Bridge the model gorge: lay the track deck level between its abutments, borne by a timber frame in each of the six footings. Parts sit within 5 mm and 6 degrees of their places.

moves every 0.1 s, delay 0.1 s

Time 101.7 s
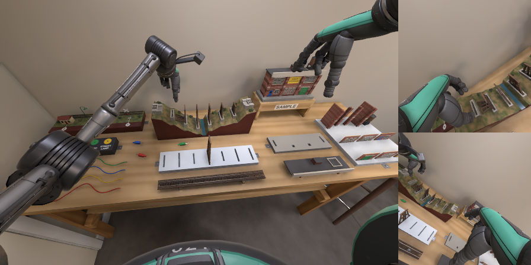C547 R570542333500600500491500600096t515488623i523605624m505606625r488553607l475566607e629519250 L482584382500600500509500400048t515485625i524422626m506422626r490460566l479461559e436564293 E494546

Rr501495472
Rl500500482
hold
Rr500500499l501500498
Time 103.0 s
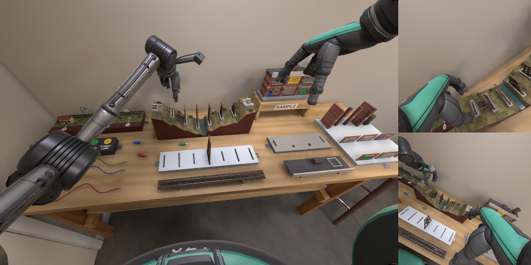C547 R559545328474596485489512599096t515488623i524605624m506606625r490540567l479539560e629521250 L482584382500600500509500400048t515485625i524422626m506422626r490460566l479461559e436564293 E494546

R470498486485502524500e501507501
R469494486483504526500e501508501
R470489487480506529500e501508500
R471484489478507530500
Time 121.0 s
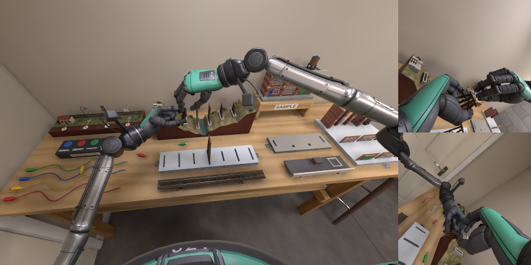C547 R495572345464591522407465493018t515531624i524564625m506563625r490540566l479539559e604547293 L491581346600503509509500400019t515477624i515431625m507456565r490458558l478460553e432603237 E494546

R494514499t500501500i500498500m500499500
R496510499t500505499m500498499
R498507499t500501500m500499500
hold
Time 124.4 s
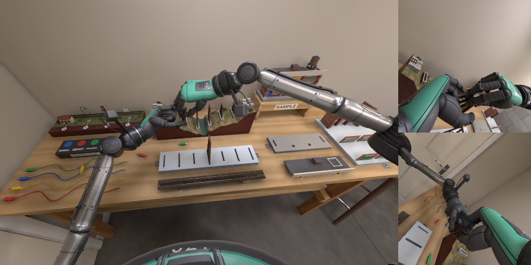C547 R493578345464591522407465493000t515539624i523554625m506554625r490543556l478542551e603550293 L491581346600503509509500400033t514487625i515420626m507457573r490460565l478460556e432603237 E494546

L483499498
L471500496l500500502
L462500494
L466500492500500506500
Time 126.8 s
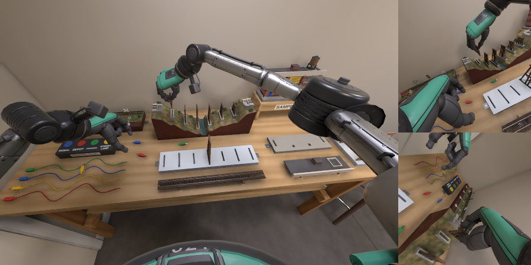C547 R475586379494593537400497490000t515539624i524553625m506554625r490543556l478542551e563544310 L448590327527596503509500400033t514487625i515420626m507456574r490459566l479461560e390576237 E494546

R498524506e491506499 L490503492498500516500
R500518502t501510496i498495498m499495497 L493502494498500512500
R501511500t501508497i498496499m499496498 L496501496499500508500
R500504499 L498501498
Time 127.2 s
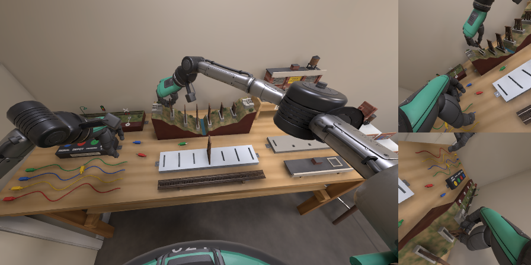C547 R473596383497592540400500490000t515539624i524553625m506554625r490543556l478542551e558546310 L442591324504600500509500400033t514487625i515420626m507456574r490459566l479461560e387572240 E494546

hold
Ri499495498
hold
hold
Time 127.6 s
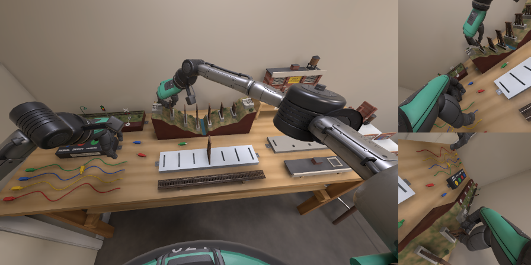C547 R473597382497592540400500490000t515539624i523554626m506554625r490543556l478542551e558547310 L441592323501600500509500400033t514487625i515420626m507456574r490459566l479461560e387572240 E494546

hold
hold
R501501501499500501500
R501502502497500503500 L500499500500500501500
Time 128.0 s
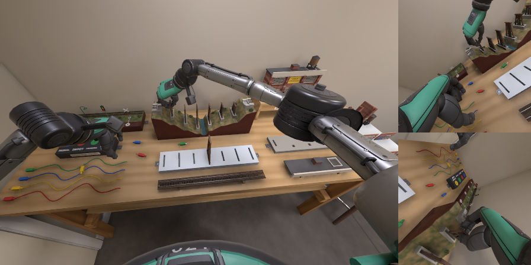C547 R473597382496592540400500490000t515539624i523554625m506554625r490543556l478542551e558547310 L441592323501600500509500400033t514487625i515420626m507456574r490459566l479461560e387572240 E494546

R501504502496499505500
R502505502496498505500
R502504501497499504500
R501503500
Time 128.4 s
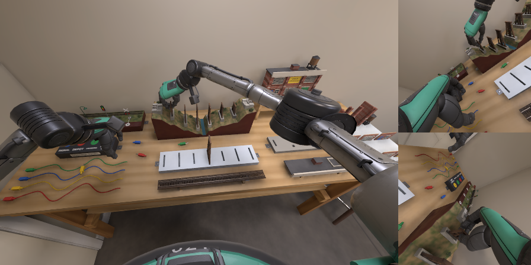C547 R473599383490593535401493489000t515539624i523554625m506554625r490543556l478542551e557549309 L441592323500600500509500400033t514487625i515420626m507456574r490459566l479461560e387572241 E494546

R500504500
R500505500
R500504499
R500504497
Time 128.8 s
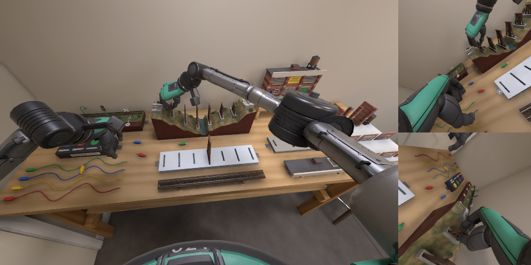C547 R473601383489593534401492489000t515539624i523554625m506554625r490543556l478542551e556551309 L441592323500600500509500400033t514487625i515420626m507456574r490459566l479461560e387572241 E494546

R500504498499500499500
R501504501496500499500
R500504502494500500500
R499504503493500500500
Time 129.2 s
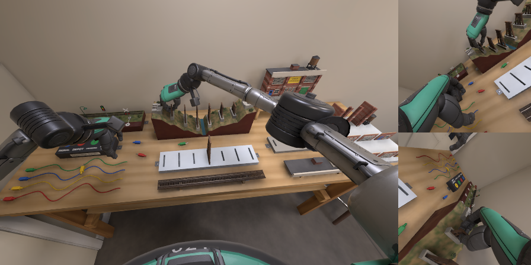C547 R474603383489595531401492489000t515539624i523554625m506554625r490543556l478542551e555551309 L441592323500600500509500400033t514487625i515420626m507456574r490459566l479461560e387572241 E494546

R499505504492500499500
R500504504493500499500
R500503502
hold
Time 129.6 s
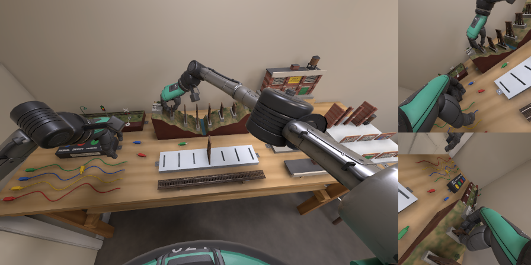C547 R473605384490597521401492490000t515539624i523554625m506554625r490543556l478542551e543549308 L441592323500600500509500400033t514487625i515420626m507456574r490459566l479461560e388572241 E494546

R501501500t502510497i499495498
Rt502511497i499494498m500495498
R501501500499500500500t503513495i499494497m500494497
R500501500
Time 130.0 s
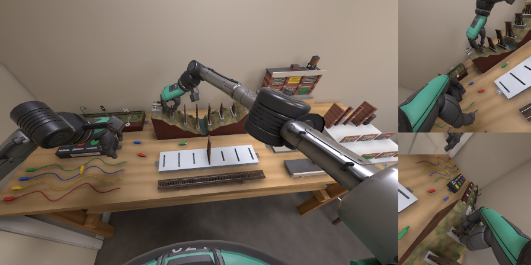C547 R473605384490597521401492490000t514539624i524554625m506554625r490543556l478542551e541548308 L441592323500600500509500400033t514487625i515420626m507456574r490459566l479461560e387572241 E494546

Ri498493497
R500501500t502512496
hold
hold
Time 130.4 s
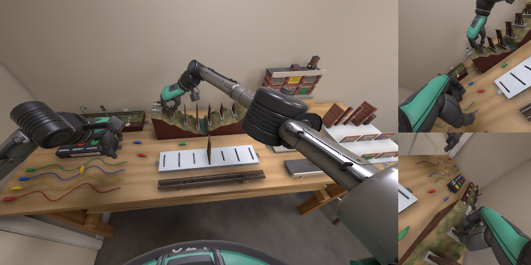C547 R473605384490597520401492490000t515539624i523554625m506554625r490543556l478542551e540548307 L441592323500600500509500400033t514487625i515420626m507456574r490459566l479461560e387572241 E494546

L500500500i500499500m500500501
Lt501504501i501493501m499500509
Lt500513501i504487501m498491530
Lt500521499i505480499m499463546
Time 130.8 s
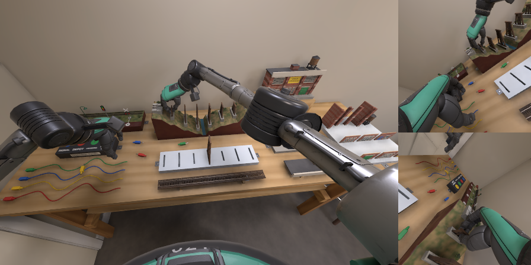C547 R473605384490597520401492490000t515539624i523554625m506554625r490543556l478542551e540548307 L441592323500600500509500400042t515492626i516413627m506457586r490459566l479461560e387572241 E494546

Lt500520498i506482498m500440540
Lt501513497i505489498m501454521
Li504494499m502473503
Lm501488499
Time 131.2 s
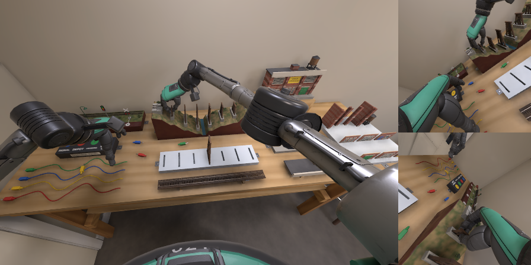C547 R473605384490597520401492490000t515539624i523554625m506554625r490543556l478542551e540548307 L441592323500600500509500400096t515511623i522396625m506403626r490459566l479461560e387572241 E494546

hold
hold
Rt503510497i499495498m500495498 Lt500495501i500502500m500503500
Rt501504499i500498499m500498499 Lt499486502i500507501m500509501
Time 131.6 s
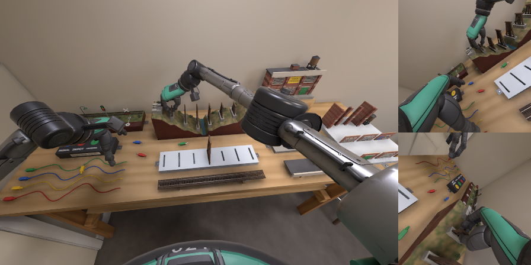C547 R473605384490597520401492490000t515539624i523554625m506554625r490543556l478542551e540548307 L441592323500600500509500400096t516512623i524396625m506394625r490459566l479461560e387572241 E494546

Rt500499500i500501500m500501500 Lt499482501i500511500m500513500
Ri500501500 Lt500485501m500512500
Rt500498500i500502500m500502500 Lt500488500m500511500
Rt500498500i500502500m500502500 Li500505499m500512500
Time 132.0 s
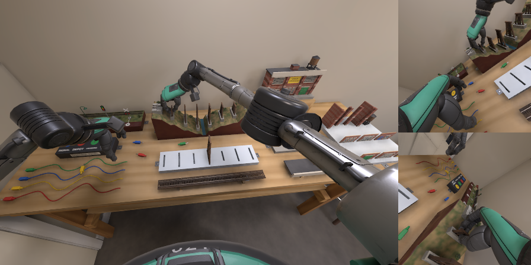C547 R473605384490598520401492490003t514538624i524555625m506556625r490543556l478542551e540548307 L441592323500600500509500400070t515493624i523408626m506408625r490459566l479461560e387572241 E494546

Rt500496500i500505500m500505500 Lt500494500i500511500m500511500
Rt500494500i500506500m500506500r500499502l500499501 Li500512500m500505500
Rm500505500r500498506l501498505 Li500505500m500504500
Ri500503500m500503500r500498505l500498504 Lt500501500m500501500
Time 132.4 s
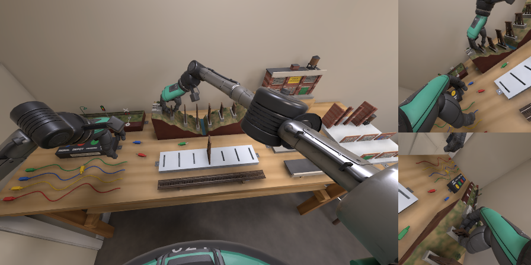C547 R473605384490597520401492490013t514533624i524561625m506561625r490542557l478541551e540548307 L441592323500600500509500400053t515487624i523419625m506419625r490459566l479461560e387572241 E494546

Rr500498504l501498504 Lt500495500i500501500m500504500r500500498l500500499
Rt501499500r500498504l501498503 Lt500501500i500501500m500501500r500501500l500501500
Rl501499503 Lt500496500i500503500m500503500r500500499l500500499
R500499500r500500502 Lt500501500i500501500m500499500r500500501l500500501
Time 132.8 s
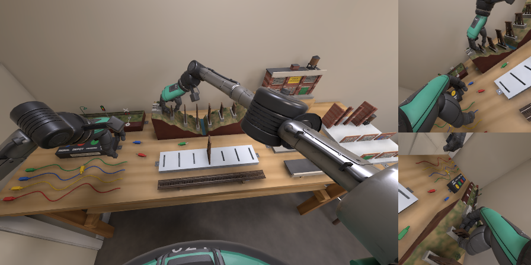C547 R473605384490597520401492490017t515531624i524563625m506563625r490539563l479538557e540548307 L441592323500600500509500400049t515485624i523420625m506421625r490460566l479461559e387572241 E494546

R500497500r500500502
R500492500r500501501l500501501
R500487500r500501502e509493502
R500480500l500501501
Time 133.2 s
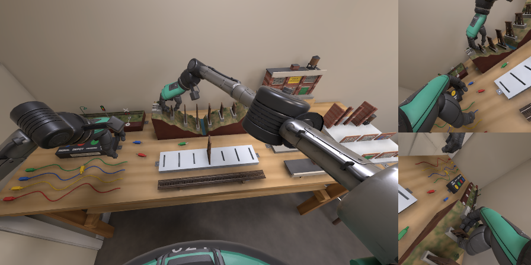C547 R473603384490597520401492490017t515530624i524563625m506563625r490540565l479539559e541547307 L441592323500600500509500400050t515485624i523421625m506421625r490460566l479461560e387572241 E494546

R501474500
R504468497500500500500
R511464496
R525468492
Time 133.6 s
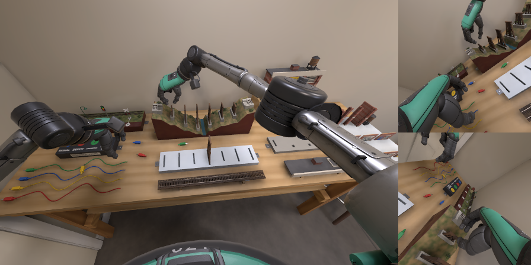C547 R475592383490597520401492490018t515530624i524563625m506563625r490540566l478539559e547543309 L441592323500600500509500400050t515485624i523421625m506421625r490460566l479461560e388572240 E494546

R538475487500500499500e558492501
R547483483501500499500 L507502498
R550489482 L514505497
R551493482500500499500 L527509494
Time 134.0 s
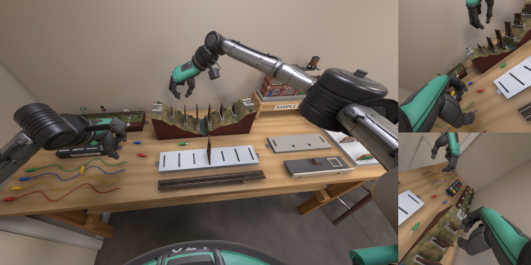C547 R491582378491597522401494490018t515530624i524563625m506563625r490540566l479539559e569540310 L443593323500600500509500400050t515485624i523421625m506421625r490460566l479461560e388573241 E494546

R551494482 L539514491
R551494483500500499500e547496481 L548518489
R551493483500500499500e543496479 L551519488
R551493482500500499500e540498476 L552518489
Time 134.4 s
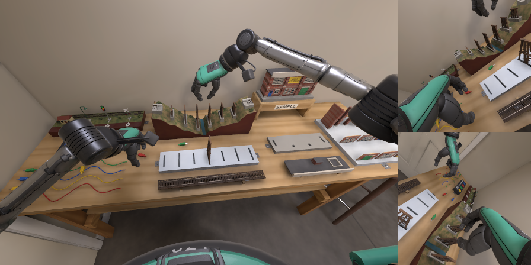C547 R512579370493597523401495491018t515530624i524563625m506563625r490540566l479539559e591540303 L460599319500600500509500400050t515485624i523421625m506421625r490460566l479461560e396581246 E494546

R551493482e537498474 L552518489
R551493483500500499500e534496473 L553518491
R551494483500500498500e532496471 L553518493499500499500
R551494483e530496469 L554516496
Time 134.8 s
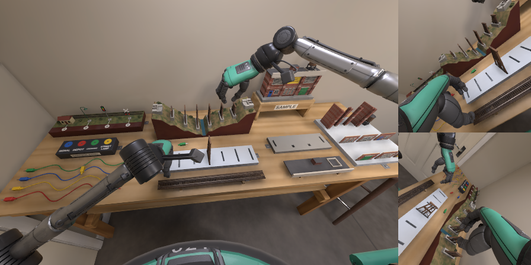C547 R534576362494597524400496491018t515530624i524563625m506563625r490540566l479539559e608539291 L483607314500600500509500400050t515485624i523421625m506421625r490460566l479461560e411591254 E494546

R551494483500500499500 L555515498
R551493483500500499500 L555514500
R551493483500500499500 L554514502
R551493483500500499500 L543518503
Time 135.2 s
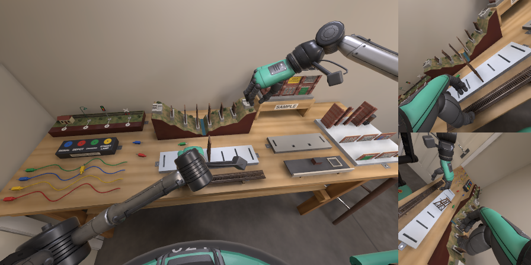C547 R555573355496597525400498491018t515530624i524563625m506563625r490540566l479539559e619537277 L506613313500600500509500400050t515485624i523421625m506421625r490460566l479461560e431596260 E494546

R551493482500500499500 L530522502
R548493483500500498500 L515521501
R544494484 L505515500
R533495488500500499500 L500508500
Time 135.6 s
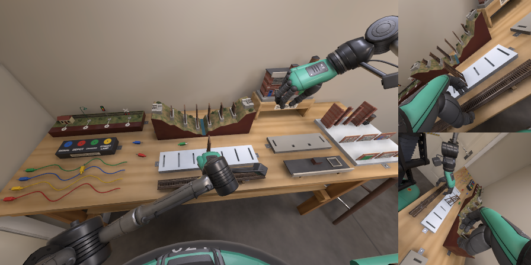C547 R576570347498597526400500491018t515530624i524563625m506563625r490540566l479539559e626534264 L517622314500600500509500400050t515485624i523421625m506421625r490460566l479461560e442598261 E494546

R522497493
R511499497
R504500499
hold
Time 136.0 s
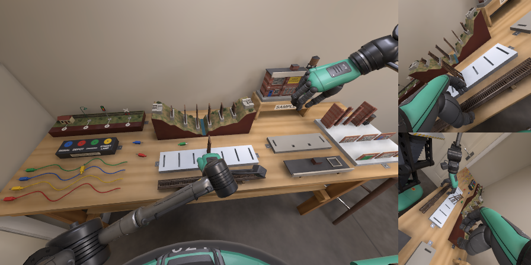C547 R585569344498597526400500491018t515530624i524563625m506563625r490540566l479539559e628533258 L517623314501600500509500400050t515485624i523421625m506421625r490460566l479461560e442598261 E494546

hold
hold
hold
L500505501
L499511502499500501500
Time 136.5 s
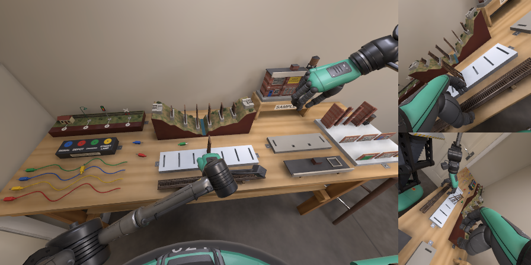C547 R585569344498597525400500491018t515530624i524563625m506563625r490540566l479539559e629533258 L517623314501600500509500400050t515485624i523421625m506421625r490460566l479461560e442598261 E494546

L499516502
L500518501t500497500i500503500m500503500e497500499
L500515500i500501500m500502500
L499509500t500492499i500504500m500504499r500500498l500500498
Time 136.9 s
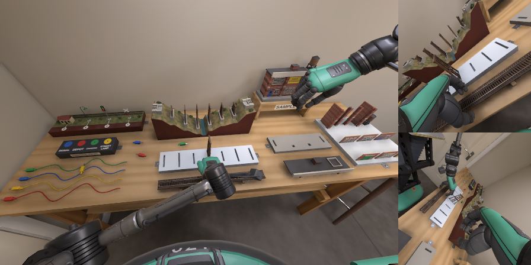C547 R585569344498597525400500491018t515530624i524563625m506563625r490540566l479539559e628533258 L517630314500600499509499400047t515484624i523422625m506422625r490460566l479461560e441598260 E494546

L500504500t500499500i500501500m500501500r499500500l500500499
Lt500496500i500503500m500503500r500500499
R500499500 Lt500502500i500501500m500500501r500500501l500500501
Lt500499500i500503500m500502500
Lt500496500i500505500m500505500
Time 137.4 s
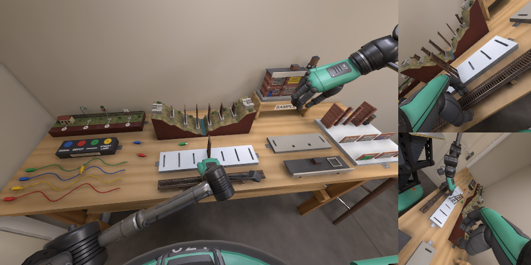C547 R585569344498597525400500491018t515530624i524563625m506563625r490540566l479539559e628533258 L517632315500600499509499400040t515480624i523425625m506425625r490460565l479461559e441598259 E494546

Lt500496500
Lt500496500i500505500m500505500
Lt500496500i500505500m500505500
Lt500501500i500501500m500501500
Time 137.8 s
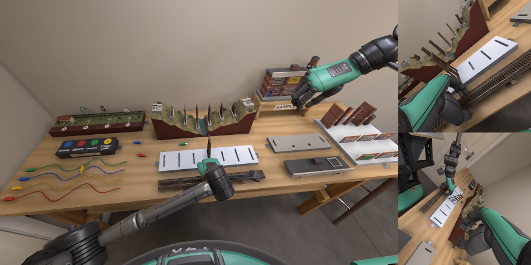C547 R585569344498597525400500491018t515530624i524563625m506563625r490540566l479539559e629533258 L517632315500600499509499400033t515477624i523429626m506429625r490460566l478461560e441598259 E494546

Lt500496499i500501499m500502499r500500499l501500499
Lt501490498i500503499m500503498r500500497l501500497
Lt501488498i500504499
L500499500i500505499m500505499r500500497
L500497500i499506499r500500497l501500497
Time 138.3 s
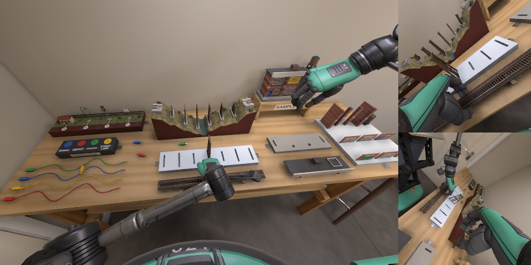C547 R585569344498597525400500491018t515530624i524563625m506563625r490540566l479539559e629533258 L517632315500600499509499400030t515476624i524430625m506431625r490460564l479461557e441598259 E494546

L500493500
L499488500r500500497
L500483500m500505498r500500497l500500498
L500480500
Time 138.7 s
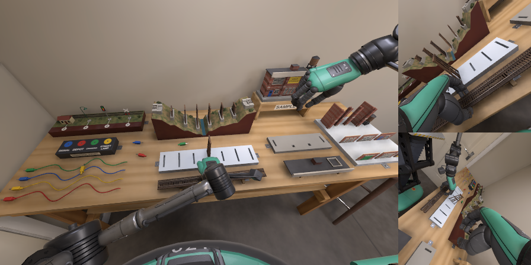C547 R585569344498597525400500491018t515530624i524563625m506563625r490540566l479539559e628533258 L517629315500600499509499400030t515476624i523431625m506431625r490460561l480461554e441598260 E494546

L500483500
L500488500r500499498l500499499
L500493500
hold
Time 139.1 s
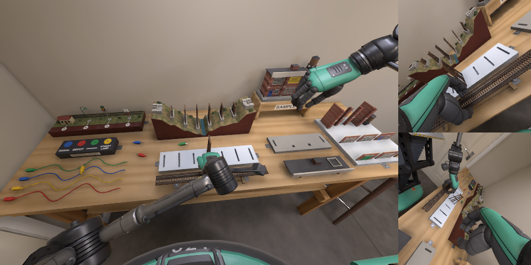C547 R585569344498597525400500491018t515530624i524563625m506563625r490540566l479539559e628533258 L517622315500600499509499400030t515476624i523431625m507431625r491460558l479461553e442597261 E494546

Lr499499499l500499499
hold
hold
L500492500r500499499l500499499
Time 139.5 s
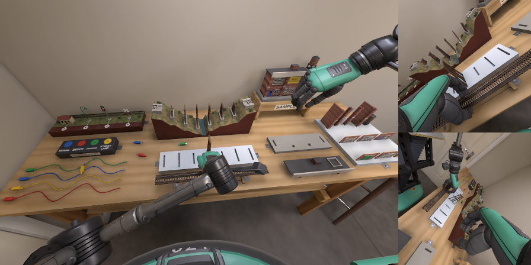C547 R585569344498597525400500491018t515530624i524563625m506563625r490540566l479539559e629533258 L517622315500600499509499400030t515476624i523431625m507431625r490459557l478459552e442597262 E494546

L500483500
L500469503501500500500
L499458508501501500500e507490518
L498453517e509486524
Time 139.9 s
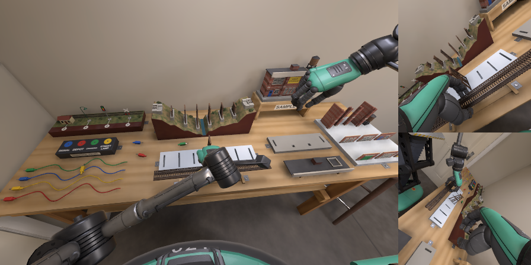C547 R585569344498597525400500491018t515530624i524563625m506563625r490540566l479539559e629533258 L517612316500600500509500400030t515476624i523431625m507431625r490458556l478458551e444596264 E494546

L496455528
L495463538500500500500
L494472546
L494481551
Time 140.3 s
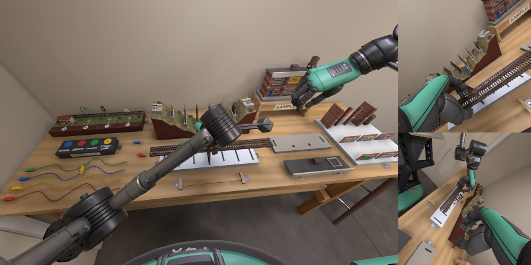C547 R585569344498597525400500491018t515530624i524563625m506563625r490540566l479539559e628533258 L516595329500600500508500400030t515476624i523431625m507431625r490458556l478458551e448590274 E494546

L494487553e499475525
L495493554e490468529
L494496555501500499500e491467527
L493499556e499471520
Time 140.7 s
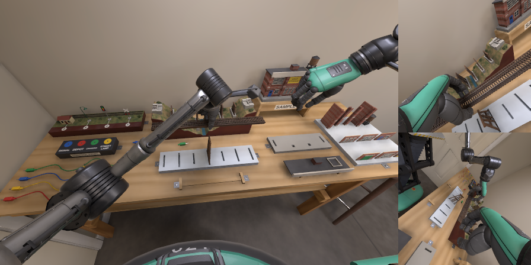C547 R585569344498597526400500491018t515530624i524563625m506563625r490540566l479539559e628533258 L514590352500600500508500400030t515476624i523431625m507431625r490458556l478458551e449578285 E494546

L494500555e502468519
L495500554e503461521
L494501553e507458519
L495503547e512462514
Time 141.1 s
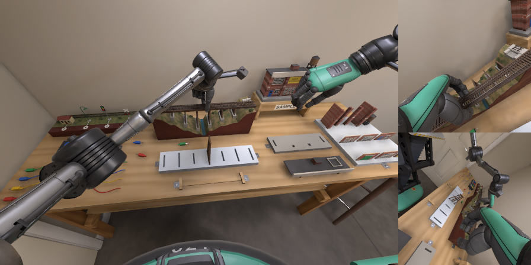C547 R585569344498597525400500491018t515530624i524563625m506563625r490540566l479539559e629533258 L512590375500600499508499400030t515476624i523431625m507431625r490458556l478458551e450563294 E494546

L496505537e515469509
L497505521501500501500e512480505
L498502509501500503500e508489502
L499502502501500504500e504494500
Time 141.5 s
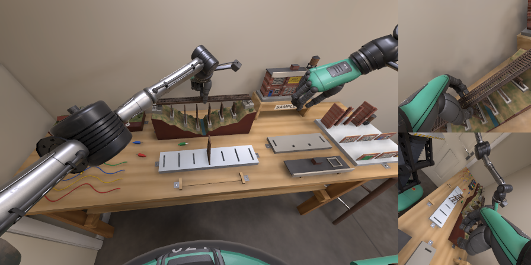C547 R585569344498597525400500491018t515530624i524563625m506563625r490540566l479539559e628533257 L511592388499600499508499400030t515476624i523431625m507431625r490458556l478458551e457550299 E494546

L500502500e503496501
Le501498501
L499501500500500501500
hold
